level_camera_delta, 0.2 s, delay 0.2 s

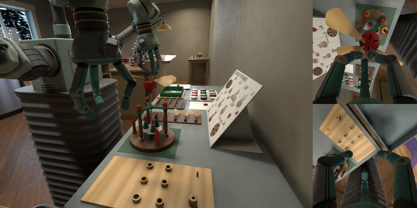R -117 115 332, 1 100 -2, -100 1 -8, 67, tips 0 -42 147, 36 21 146, -37 21 147. L -20 95 679, 14 99 3, -92 14 -38, 11, tips 0 15 146, 12 -7 146, -9 -6 145. Base. Camera 401, -1 33 94, 100 4 0

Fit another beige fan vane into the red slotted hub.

R501500501500500500501t500499500i501501500m500500500 L557550589503437501503t500499500i501499501m497499501 B500500500
